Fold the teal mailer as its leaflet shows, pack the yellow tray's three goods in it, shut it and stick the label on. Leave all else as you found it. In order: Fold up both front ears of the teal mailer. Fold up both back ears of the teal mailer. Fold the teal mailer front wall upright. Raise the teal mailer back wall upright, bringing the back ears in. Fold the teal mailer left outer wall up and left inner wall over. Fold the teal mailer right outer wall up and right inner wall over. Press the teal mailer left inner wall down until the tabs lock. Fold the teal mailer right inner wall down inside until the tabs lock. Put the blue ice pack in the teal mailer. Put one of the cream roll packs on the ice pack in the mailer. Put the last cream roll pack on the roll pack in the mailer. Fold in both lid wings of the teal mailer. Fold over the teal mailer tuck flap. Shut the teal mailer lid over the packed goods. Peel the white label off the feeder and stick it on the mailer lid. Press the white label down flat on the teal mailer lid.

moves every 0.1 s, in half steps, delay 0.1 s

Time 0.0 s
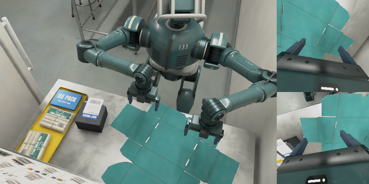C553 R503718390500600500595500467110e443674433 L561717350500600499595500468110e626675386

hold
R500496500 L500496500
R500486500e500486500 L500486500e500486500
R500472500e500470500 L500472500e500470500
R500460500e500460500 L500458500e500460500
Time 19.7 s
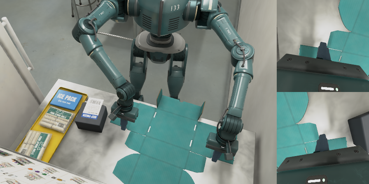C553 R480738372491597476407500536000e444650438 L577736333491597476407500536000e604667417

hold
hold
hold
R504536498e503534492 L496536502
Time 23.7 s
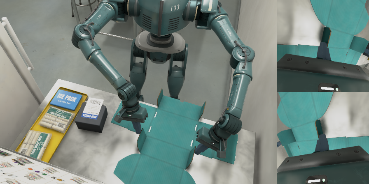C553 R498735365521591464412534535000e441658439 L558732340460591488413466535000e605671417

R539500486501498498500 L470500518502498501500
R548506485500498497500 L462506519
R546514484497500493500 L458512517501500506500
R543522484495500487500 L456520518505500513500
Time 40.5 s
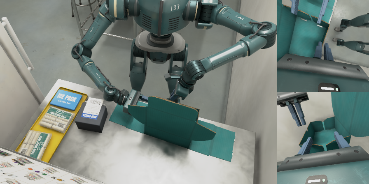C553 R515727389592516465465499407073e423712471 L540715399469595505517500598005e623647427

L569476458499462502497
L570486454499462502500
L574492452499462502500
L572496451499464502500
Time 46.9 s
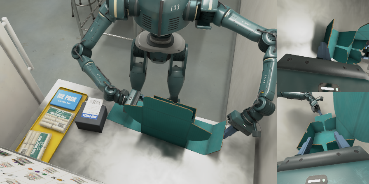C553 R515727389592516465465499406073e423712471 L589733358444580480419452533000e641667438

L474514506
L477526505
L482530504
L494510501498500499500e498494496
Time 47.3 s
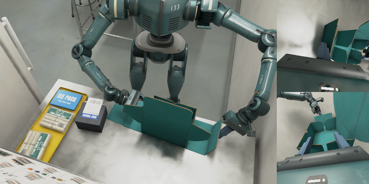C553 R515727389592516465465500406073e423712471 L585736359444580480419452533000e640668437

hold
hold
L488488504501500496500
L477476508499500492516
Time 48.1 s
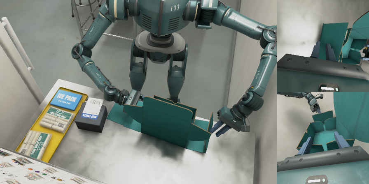C553 R515727389592516465465499406073e423712471 L580730362448582478417456534030e640662438

L469488512507500515500
L464492513508500520529
L453496518511500525500
L446498521512500531526
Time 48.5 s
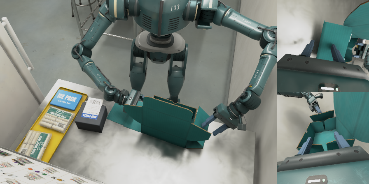C553 R515727389592516465465499406073e423712471 L571728365436575482424442530066e640665438

L442500523512500531500
L442500523512500528507
L445500522509502519500
L448500522503502507492
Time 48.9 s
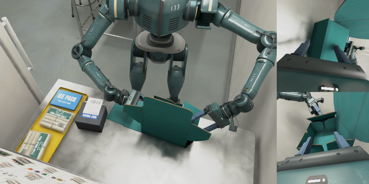C553 R515727389592516465465499406073e423712471 L559727370422562488437426525082e639670437

L456504518497500493500
L467508511492500480495
Re502502501 L480512503488500472500e480454481
L484512498486502468496
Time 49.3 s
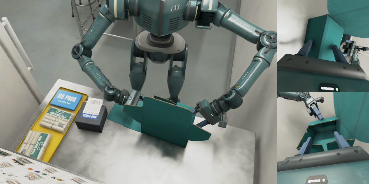C553 R515727389592517465465499406073e423712471 L553729372431570484428436528069e637664434

L485514494487502466500
L484516491486502468496
L485518490486502468500e457458474
L485518490486502468495e457472474
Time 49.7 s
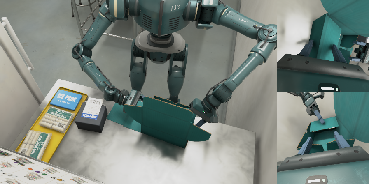C553 R515727389592516465464499407073e423712471 L552731371452584477415461534063e629653429

L491520489485502470500e457480477
L491522489485502470490e459488478
L497526490485500470492e465502480
L496528492486502471490e465508480
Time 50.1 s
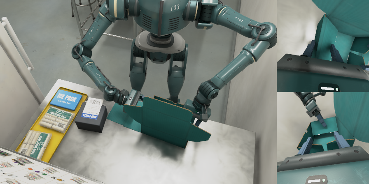C553 R515727389592516465464499407073e423712471 L552734369474591467408487537051e620649425

L502530494489502475500e473516483
L505528493491500481490e482522487
L503522495494500488492e491524491
L504518498497500493490e502524497
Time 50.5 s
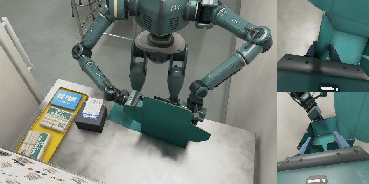C553 R515727389592516465464499407073e423712471 L553738368489591460407505538035e617652422

L503514500501500498490
L501510498502500501490
L503508500502500504490
L504504498504500505490
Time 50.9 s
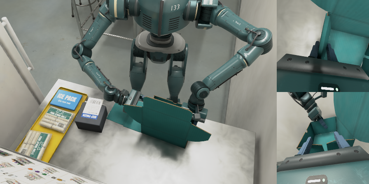C553 R515727389592516465464500407073e423712471 L554738367485591461408501538022e619654423

L504504498504498505490
L502502497504498505490
L501502498502500504491
L501502498500500500491
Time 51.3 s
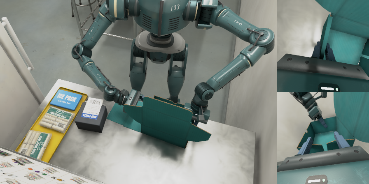C553 R515727389592516465465500407073e423712471 L555738367481591464408495538016e622655424

L498502499500500497492
L498504499500500497492
hold
hold
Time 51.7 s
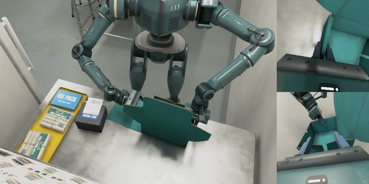C553 R515727389592516465465500407073e423712471 L555738367481591464408496538015e622655424

hold
hold
hold
L493510503496500488512
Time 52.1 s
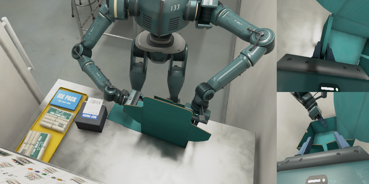C553 R515727389592516465465500407073e423712471 L555738367481591464407495538015e622655424

L490514503492500480509
L496510499493500485500
L502502497498500496490
L502500497502500504490
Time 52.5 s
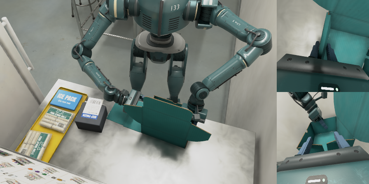C553 R515727389592516465465500407073e423712471 L555739367488591461408504538021e618654423

L504500498503500507490
L504498498503500507492
L502496497503500507493
L500498497502498504494
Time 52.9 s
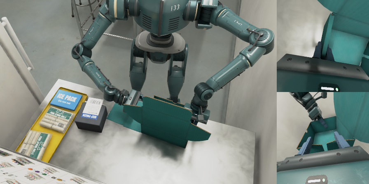C553 R515727389592516465465500406073e423712471 L556739367483591463408498538010e622655424

L498496499500498503495
L498496499500500503495
L498496499502500504495
hold
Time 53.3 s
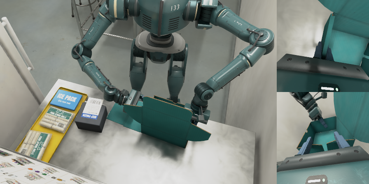C553 R515727389592516465465500406073e423712471 L556739367484591463407499538009e621655424

hold
L501506498499500494500
L504516498495500487510
L507522497493500483505
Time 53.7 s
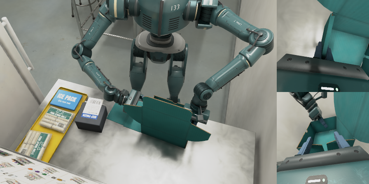C553 R515727389592516465464500407073e423712471 L556739367487591461408503538013e620655423

L507522497494498484500
L504518498497498490500
L504524498
hold
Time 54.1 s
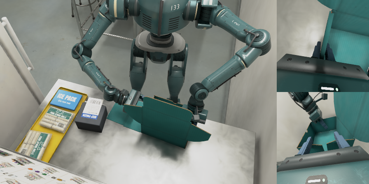C553 R515727389592516465464499407073e423712471 L556741367493591459408510538016e617655422

L503524500500498497507
hold
hold
hold
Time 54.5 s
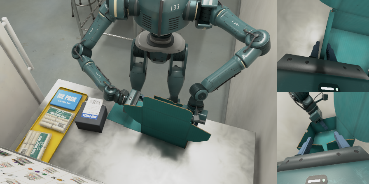C553 R515727389592516465464500407073e423712471 L557741367494592460408510538023e617655422

hold
hold
R502494501 L497500500499500509496
R499476502503502502496 L495484504503500517500
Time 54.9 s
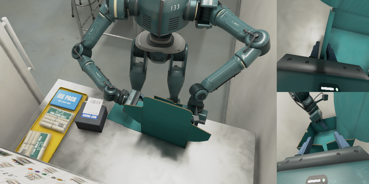C553 R515727390592517465465500406073e423711471 L556741367492592461408508538020e618655422

R494462501508512506500 L498482503503498517496
R489462502516522509496 L499490502499498512500
R485466504519526508500 L499498502498500506496
R485474504517524507496
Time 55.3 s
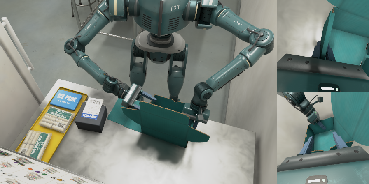C553 R513719390586525455452506413065e414697468 L556739368484591463408499538013e622656424

R485476507515520506500e470406484 L500500500500500500497
R485482507512516504496e482456502
R485488504510514503500e491498513 L500498500500500500497
R483490503511514505496e494512515
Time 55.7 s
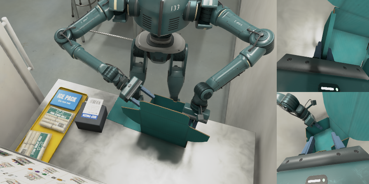C553 R510714391578532447441512420057e409685468 L556739367485591463407500538009e622656424

R482488504511516505500e494512515 L500498500
R473490507515522506496 L507500497500498503500
R460492511519528508500 L515500493500498503497
R455498512519530508496 L524500487
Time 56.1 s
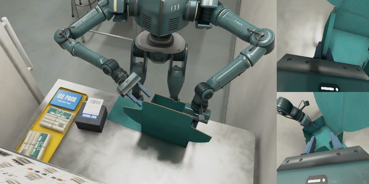C553 R504712393567543439428517432049e407688472 L558738367484591463407499537009e623656425

R452504512520530507500 L528500485500498500500
R454508514521530508496 L526500487
R454510514520530509500 L523500489500498500500
R452512515520530509496 L512502494
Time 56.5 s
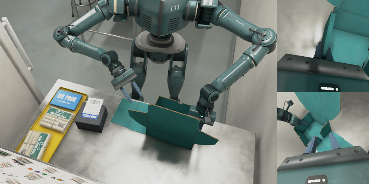C553 R493713396549556433414520453041e405688476 L563738364485591462407500536009e625656426

R455516515519528508500
R455520515519528508496
R457522516520528509500 L500500500
R460524515520528509496e499490494
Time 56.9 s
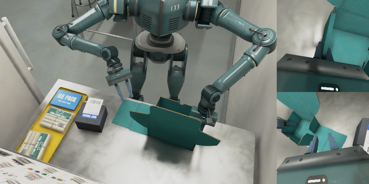C553 R483717399530569434405519476033e404687477 L564739364485591462407500536009e625657426

R461528514521528508500
R462534512521530508496
R466536513520530509500
R471538514520528509496
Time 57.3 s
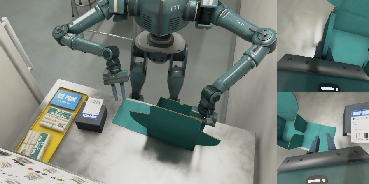C553 R475724402511580441401515501025e406687475 L564739364485591462407500536009e625657426

R476542513520528509500e515504476
R476544513520530509496e516502474
R477542511520528509500
R477542511520528509496
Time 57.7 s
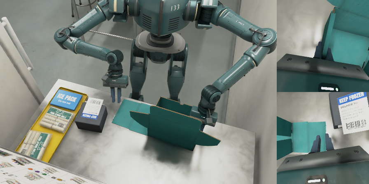C553 R470733405494588453403506524017e409688470 L564739364485591462407500536009e625656426

R480538510519526508500
R489520505509516504497
R499506502
R500500500500500500497
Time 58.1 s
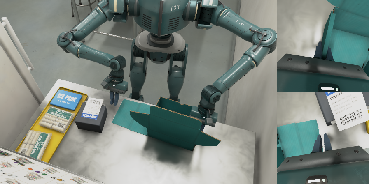C553 R467738406485591462407500536009e412690467 L564739364485591462407500536009e625656426

R500500500
R500508500500500500497
R500538503 L500502500
R499562504500502500500 L500506500
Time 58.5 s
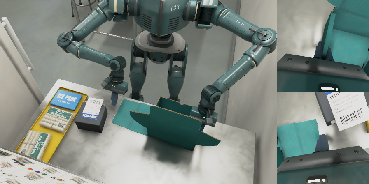C553 R467741407485591462407500536000e412692468 L564739364485591462407500536009e625657426

R499552504 L500508500
R499526502 L499508502
R500516500
R500514500
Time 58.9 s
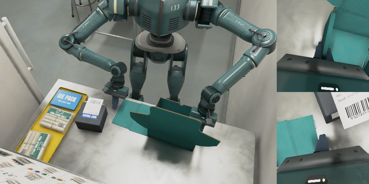C553 R467749407485591462407500537000e413695469 L564740364485591462407500536009e625657426

R500510500
hold
hold
R508506496
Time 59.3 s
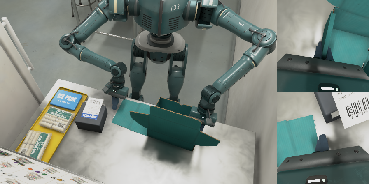C553 R467749407485591462407500537000e413695469 L564740364485591462407500536009e625657426

R515504493
R517502493
R517502493
R511494495
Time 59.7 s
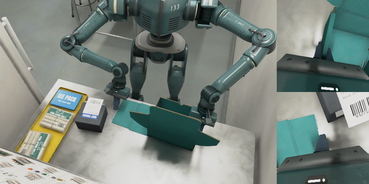C553 R469749406484591462407499537000e414696467 L564740364485591462407500536009e625657426

R507482497
R507462497499498494500
R511448495495498489500
R517438493491500481500
